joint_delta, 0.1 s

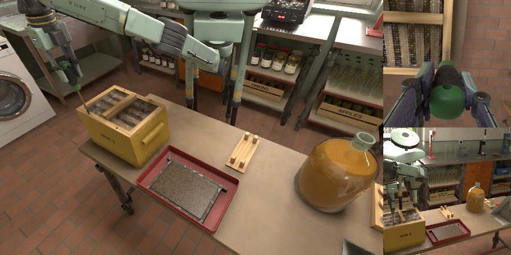R joints 22 124 85 54 64 113 30, 559 -465 370, 0 0 -100, 92 -39 0, 31. Torso joints 601. Base. Camera 1078 -5 686, -70 -9 -71, -12 99 -1

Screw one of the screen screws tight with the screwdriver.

R500501502500498500218484 B500500500
